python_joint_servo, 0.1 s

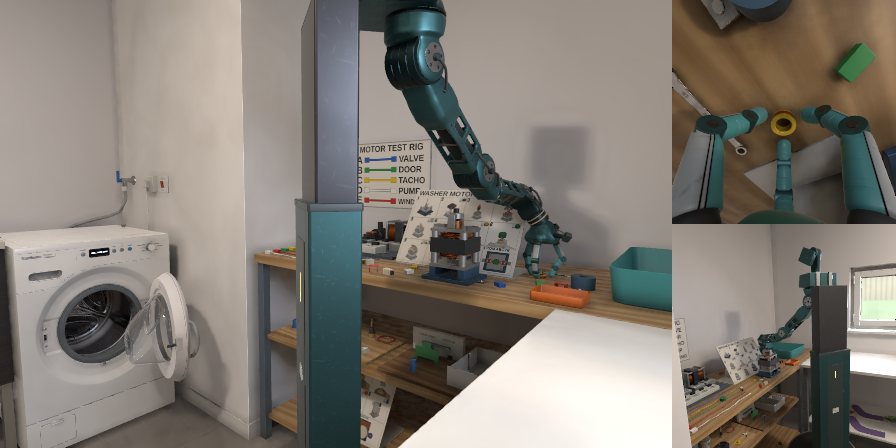R joints -28 41 40 -36 -60 -116, 589 212 20, 0 0 -100, -92 40 0, 46, tips 0 -31 152, 27 16 152, -27 15 153. Torso joints 722. Base. Camera -283 -900 296, 20 97 -10, 98 -20 0
arm.servo_j([-0.495, 0.720, 0.707, -0.625, -1.044, -2.025])
arm.gripper.move(0.046)
arm.move_thumb(0.000, -0.031, 0.152)
arm.move_index(0.027, 0.016, 0.152)
arm.move_middle(-0.027, 0.015, 0.153)
torso.move(0.722)
base.move(0.000, 0.000, 0.000)

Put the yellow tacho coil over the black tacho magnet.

arm.servo_j([-0.496, 0.728, 0.673, -0.634, -1.023, -2.005])
arm.move_thumb(0.000, -0.032, 0.152)
arm.move_middle(-0.027, 0.016, 0.153)
base.move(0.000, 0.000, 0.001)
